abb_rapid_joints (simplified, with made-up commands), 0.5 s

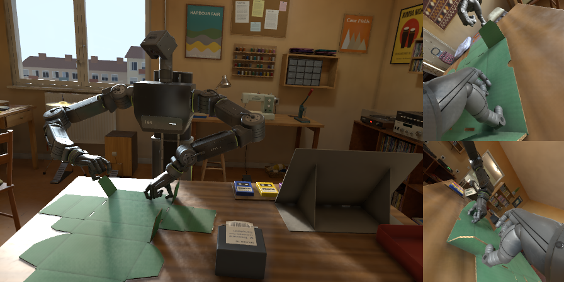R joints 43 63 -63 106 140 -34 -82, 464 -131 73, 15 57 -81, 20 78 59, 26, tips 13 14 89, 13 69 92, 5 37 62, -9 33 55, -18 33 50. L joints 75 47 -101 109 75 -36 -3, 460 76 1, 0 0 -100, -38 92 0, 30, tips 12 -10 91, 13 -69 91, 5 -37 62, -8 -34 55, -18 -33 50. Torso joints 653. Base. Camera 1424 345 494, -96 -8 -25, -10 99 6
T_ROB_R: MoveAbsJ [43.2,62.6,-63.4,106.4,139.7,-34.1,-82.2], v10, fine, tool0;
T_ROB_R: g_MoveTo 26.0;
T_ROB_R: Set_thumb [12.9,14.3,89.4];
T_ROB_R: Set_index [12.8,68.8,91.6];
T_ROB_R: Set_middle [5.1,36.9,62.4];
T_ROB_R: Set_ring [-8.6,33.4,55.4];
T_ROB_R: Set_little [-17.6,32.7,50.3];
T_ROB_L: MoveAbsJ [75.5,47.4,-101.0,109.4,74.9,-35.6,-3.5], v10, fine, tool0;
T_ROB_L: g_MoveTo 30.1;
T_ROB_L: Set_thumb [12.2,-9.9,90.7];
T_ROB_L: Set_index [12.8,-68.7,91.3];
T_ROB_L: Set_middle [5.1,-36.6,62.2];
T_ROB_L: Set_ring [-8.3,-33.9,55.2];
T_ROB_L: Set_little [-17.9,-32.7,50.0];
Set_torso [652.6];
Set_base [0.0,0.0,0.0];

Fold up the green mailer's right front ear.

T_ROB_R: MoveAbsJ [66.2,55.3,-85.8,112.1,104.1,-26.5,-42.2], v200, fine, tool0;
T_ROB_R: g_MoveTo 31.5;
T_ROB_R: Set_thumb [14.1,7.9,91.3];
T_ROB_R: Set_index [12.5,68.9,91.5];
T_ROB_R: Set_middle [5.1,36.9,62.3];
T_ROB_R: Set_ring [-8.6,33.4,55.2];
T_ROB_R: Set_little [-17.7,32.7,50.0];
T_ROB_L: MoveAbsJ [74.8,46.9,-101.3,108.5,75.1,-34.9,-4.1], v10, fine, tool0;
T_ROB_L: g_MoveTo 29.9;
T_ROB_L: Set_thumb [13.1,-11.0,90.7];
T_ROB_L: Set_index [11.9,-69.2,92.1];
T_ROB_L: Set_middle [5.1,-36.4,62.3];
T_ROB_L: Set_ring [-8.4,-33.8,54.6];
T_ROB_L: Set_little [-17.4,-32.7,49.9];
Set_torso [651.7];
Set_base [0.0,0.1,0.0];
